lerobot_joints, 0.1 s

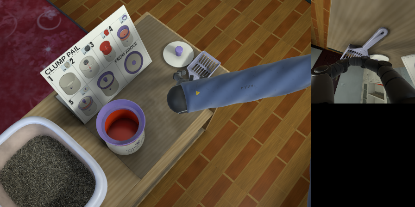R joints 127 44 -140 115 -82 -28 115, 789 -526 99, 43 -60 -68, 77 63 -7, 27, tips 0 -42 176, 15 -23 150, -15 38 178. Torso joints 531. Base. Camera 444 -28 1173, 30 -26 -92, -65 -76 0
{"j1.pos": 127.1, "j2.pos": 44.2, "j3.pos": -140.0, "j4.pos": 114.8, "j5.pos": -81.9, "j6.pos": -28.0, "j7.pos": 114.9, "grip.pos": 18, "thumb_x.pos": 0.0, "thumb_y.pos": -41.6, "thumb_z.pos": 176.4, "index_x.pos": 15.2, "index_y.pos": -22.8, "index_z.pos": 150.2, "middle_x.pos": -15.2, "middle_y.pos": 38.4, "middle_z.pos": 178.3, "t1.pos": 531.0, "forward.pos": 0.0, "left.pos": 0.0, "turn_left.pos": 0.0}

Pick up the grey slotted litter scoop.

{"j1.pos": 126.7, "j2.pos": 44.0, "j3.pos": -140.2, "j4.pos": 114.8, "j5.pos": -81.7, "j6.pos": -28.3, "j7.pos": 115.2, "grip.pos": 17, "thumb_x.pos": 0.0, "thumb_y.pos": -42.5, "thumb_z.pos": 176.2, "index_x.pos": 15.2, "index_y.pos": -25.2, "index_z.pos": 144.3, "middle_x.pos": -15.2, "middle_y.pos": 38.3, "middle_z.pos": 178.3, "t1.pos": 530.9, "forward.pos": 0.0, "left.pos": 0.0, "turn_left.pos": 0.0}
